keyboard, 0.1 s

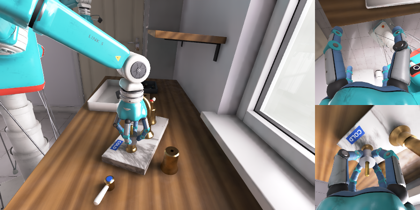R -54 300 380, 0 100 0, 99 0 -17, 30, tips 0 -22 122, 21 0 122, 0 21 122, -22 0 122. L -425 81 1017, 0 100 0, 67 0 -74, 126, tips 0 73 123, 73 0 123, 0 -73 123, -73 0 123. Base. Camera 379, 4 44 90, 100 -9 0

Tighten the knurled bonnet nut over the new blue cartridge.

R> z2 thumb 0 -2 0 index 1 0 0 middle 0 1 0 ring -1 0 0
